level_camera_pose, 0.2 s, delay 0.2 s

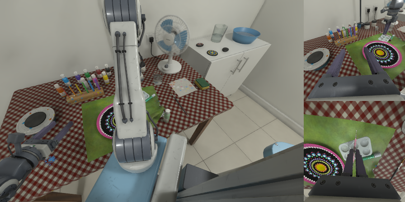R -93 571 557, 0 100 0, 92 0 38, 7. L -370 441 246, 1 36 93, 100 0 -1, 60. Camera 631, 0 76 64, 100 0 0
R477643389500600500592500538007 L408610312501536593600500499060

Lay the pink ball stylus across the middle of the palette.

R477649390500600500592500539005
